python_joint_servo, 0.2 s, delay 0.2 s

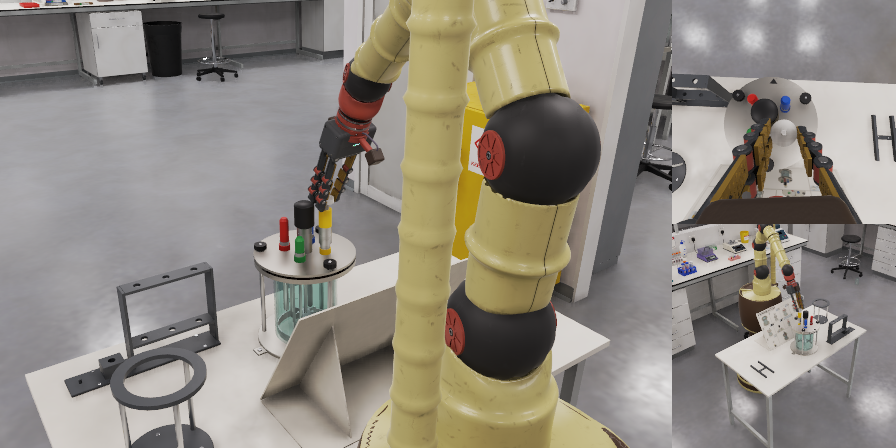R joints 19 -8 36 96 15 33 -34, 601 -155 344, 42 1 -91, 6 -100 2, 34. Torso joints 248. Base. Camera -361 530 810, 74 -54 -41, -59 -81 1
arm.servo_j([0.336, -0.133, 0.629, 1.678, 0.270, 0.574, -0.597])
arm.gripper.move(0.034)
torso.move(0.248)
base.move(0.000, 0.000, 0.000)

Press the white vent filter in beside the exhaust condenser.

arm.servo_j([0.336, -0.132, 0.627, 1.675, 0.268, 0.578, -0.595])
arm.gripper.move(0.046)
